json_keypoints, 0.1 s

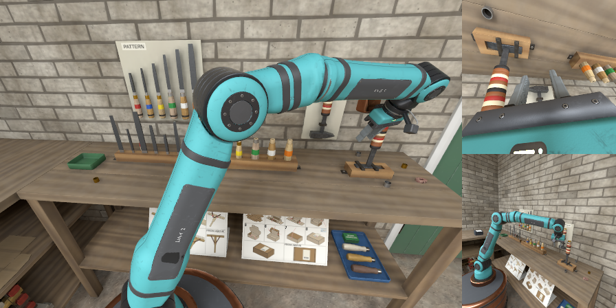R 191 -797 194, 44 2 -90, -4 100 0, 42. Camera -296 -140 507, 83 -26 -49, -31 -95 -1
{"arm": {"points": [138.2, -800.0, 301.2, 192.7, -828.4, 193.5, 190.3, -766.5, 193.8]}}

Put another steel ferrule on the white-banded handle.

{"arm": {"points": [84.6, -854.1, 284.7, 144.7, -890.9, 182.8, 150.4, -829.2, 182.7]}}
